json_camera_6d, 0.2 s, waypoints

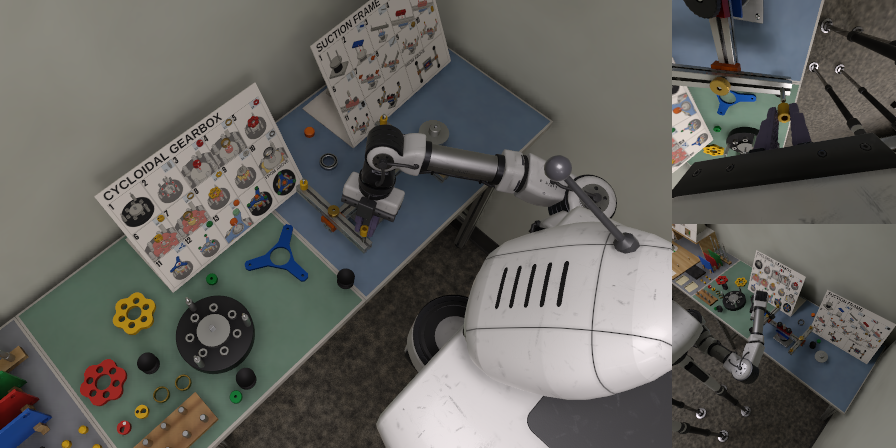R 61 8 1151, -11 63 77, 91 38 -18, 17. Base. Camera 1227, 1 -45 -89
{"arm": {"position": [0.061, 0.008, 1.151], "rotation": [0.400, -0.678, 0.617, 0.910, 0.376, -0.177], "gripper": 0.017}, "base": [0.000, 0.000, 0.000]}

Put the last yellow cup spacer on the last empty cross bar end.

{"arm": {"position": [0.062, 0.008, 1.155], "rotation": [0.391, -0.681, 0.619, 0.914, 0.367, -0.174], "gripper": 0.000}, "base": [0.000, 0.000, 0.000]}
